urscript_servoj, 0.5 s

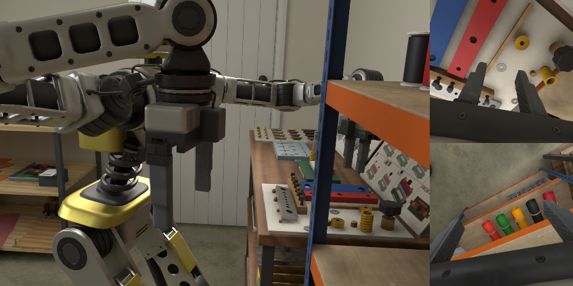R joints 27 103 -6 121 -69 102 -151, 291 -391 221, 0 0 -100, 0 100 0, 110. L joints 80 37 -68 84 -93 101 80, 503 179 122, -3 -12 -99, 57 -82 8, 41. Torso joints 342. Base. Camera 464 -788 399, -31 92 -24, 94 33 2
servoj([0.4775, 1.7977, -0.1109, 2.1119, -1.1980, 1.7787, -2.6281]) # right
rq_move(0) # right
servoj([1.3972, 0.6425, -1.1933, 1.4693, -1.6318, 1.7646, 1.4030]) # left
rq_move(161) # left
set_torso([0.342])
set_base([0.000, 0.000, 0.0000])

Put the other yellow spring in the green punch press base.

servoj([1.3980, 0.3061, -1.2344, 1.1565, -1.7107, 1.6833, 2.0429]) # left
set_base([0.000, 0.000, -0.0002])
